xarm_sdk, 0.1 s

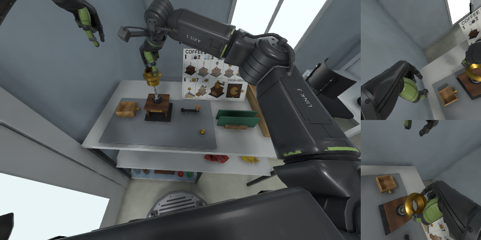R 608 25 285, 1 0 -100, 91 43 1, 35, tips 15 13 124, 15 81 126, 6 45 62, -10 42 56, -22 42 51. L 652 193 396, -1 0 -100, -98 18 1, 19, tips 15 -23 124, 15 -71 125, 6 -44 74, -10 -40 66, -21 -39 60. Base. Camera 99 -12 559, 61 -11 -78, -18 -98 0
right.set_servo_cartesian([607.5, 25.1, 285.1, 179.5, 0.3, 115.2])
right.set_gripper_position(307)
right.move_thumb(14.8, 13.3, 124.4)
right.move_index(14.8, 80.9, 125.6)
right.move_middle(6.1, 45.0, 62.3)
right.move_ring(-10.0, 42.4, 55.8)
right.move_little(-21.8, 41.9, 50.8)
left.set_servo_cartesian([652.1, 193.3, 395.8, 179.6, -0.2, -100.2])
left.set_gripper_position(165)
left.move_thumb(14.9, -23.5, 124.2)
left.move_index(15.2, -70.6, 125.3)
left.move_middle(6.0, -43.6, 74.2)
left.move_ring(-9.7, -40.3, 66.1)
left.move_little(-21.1, -39.2, 59.7)
base.move(0.0, 0.0, 0.0)

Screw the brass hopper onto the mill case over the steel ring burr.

right.set_servo_cartesian([607.5, 25.1, 282.5, 179.5, 0.3, 115.1])
right.set_gripper_position(175)
right.move_thumb(15.8, 30.1, 122.3)
right.move_index(16.2, 64.4, 123.7)
right.move_middle(6.2, 45.1, 62.3)
right.move_ring(-10.4, 41.8, 56.4)
right.move_little(-21.1, 41.1, 51.3)
left.set_servo_cartesian([652.0, 193.4, 395.9, 179.6, -0.2, -100.2])
left.set_gripper_position(162)
left.move_thumb(15.4, -23.6, 124.2)
left.move_index(15.0, -70.9, 125.0)
left.move_middle(5.7, -43.1, 74.0)
left.move_ring(-9.7, -40.3, 65.5)
left.move_little(-20.9, -39.2, 59.8)
base.move(-0.1, 0.0, 0.0)
